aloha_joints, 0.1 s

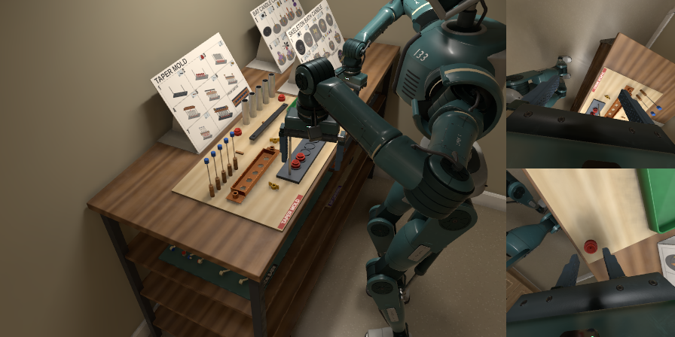R joints 85 81 -110 136 -109 73 -2, 284 -300 928, 0 0 -100, 86 -50 0, 44. L joints 116 78 -94 118 -75 106 -51, 350 349 1158, 0 0 -100, 100 -7 0, 110. Torso joints 466. Base. Camera 281 1065 1742, 21 -73 -65, -97 -23 -5
[2.022, 1.363, -1.634, 2.068, -1.302, 1.857, -0.899, 1.00, 1.484, 1.411, -1.924, 2.373, -1.907, 1.282, -0.028, 0.40, 0.466, 0.000, 0.000, 0.000]

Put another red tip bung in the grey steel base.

[2.022, 1.363, -1.634, 2.068, -1.302, 1.857, -0.898, 1.00, 1.477, 1.407, -1.928, 2.369, -1.915, 1.275, -0.026, 0.40, 0.466, 0.000, 0.000, 0.000]
